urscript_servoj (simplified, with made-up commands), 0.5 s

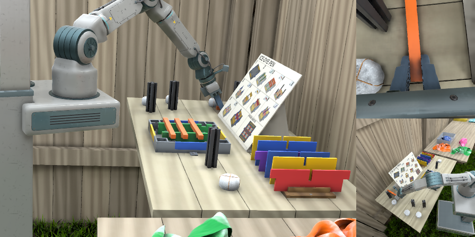R joints -32 62 -27 83 8 14 37, 738 107 18, 49 -19 -85, -37 -93 0, 15. Torso joints 544. Base. Camera -481 -1554 544, 50 82 -28, 86 -50 8
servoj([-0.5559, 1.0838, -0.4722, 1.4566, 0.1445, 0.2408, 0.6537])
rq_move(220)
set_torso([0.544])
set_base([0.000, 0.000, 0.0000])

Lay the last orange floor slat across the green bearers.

servoj([-0.5636, 1.0195, -0.4825, 1.4758, 0.1339, 0.2828, 0.6409])
rq_move(255)
set_base([0.000, 0.000, -0.0002])
